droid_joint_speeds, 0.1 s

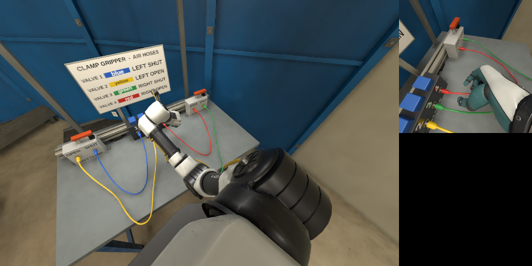R joints 25 5 90 -26 -94 114, 543 -362 141, 58 5 -82, -29 -92 -26, 20, tips 15 22 124, 15 71 125, 6 44 74, -10 40 66, -22 39 59. Torso joints 438. Base. Head -48 49. Camera 44 -62 688, 44 -49 -76, -74 -67 0

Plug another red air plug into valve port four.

[-0.13, -0.04, 0.63, -0.08, -0.45, -0.23, 0.80, 0.000, 0.000, 0.000, 0.000, 0.000, 0.000, 0.000, 0.000, 0.000, 0.000, 0.000, 0.000, 0.000, 0.000, 0.000, 0.000, 0.000, 0.000, 0.00, 0.00, 0.00]
